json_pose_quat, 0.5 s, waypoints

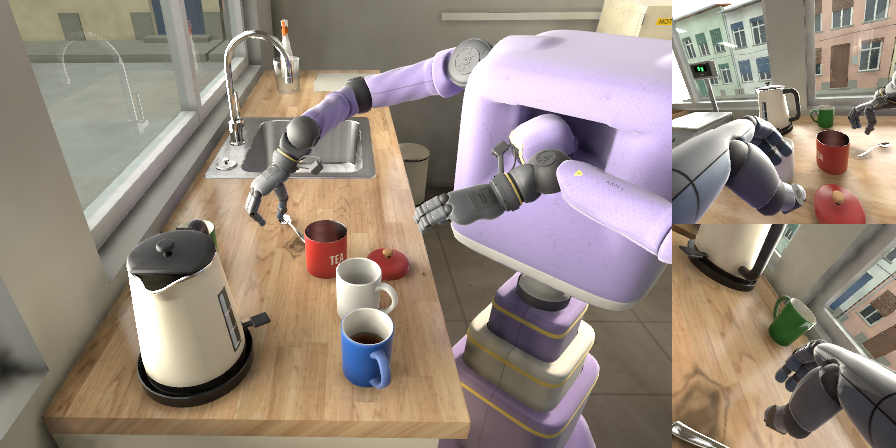R 499 -460 58, 1 0 -100, 96 -29 1, 29, tips 17 17 105, 26 62 106, 7 62 106. L 399 -99 160, 4 -62 -78, -96 18 -19, 36, tips 17 -14 106, 26 -66 106, 7 -66 106. Camera 992 276 579, -58 -62 -53, -72 69 -1
{"right": {"position": [0.499, -0.460, 0.058], "rotation": [0.003, 0.803, 0.596, 0.001], "gripper": 0.029, "thumb": [0.017, 0.017, 0.105], "index": [0.026, 0.062, 0.106], "middle": [0.007, 0.062, 0.106]}, "left": {"position": [0.399, -0.099, 0.160], "rotation": [0.183, 0.580, -0.745, 0.272], "gripper": 0.036, "thumb": [0.017, -0.014, 0.106], "index": [0.026, -0.066, 0.106], "middle": [0.007, -0.066, 0.106]}}

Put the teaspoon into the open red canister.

{"right": {"position": [0.455, -0.440, 0.047], "rotation": [-0.002, 0.770, 0.638, 0.002], "gripper": 0.021, "thumb": [0.017, 0.022, 0.105], "index": [0.026, 0.058, 0.106], "middle": [0.007, 0.058, 0.106]}}
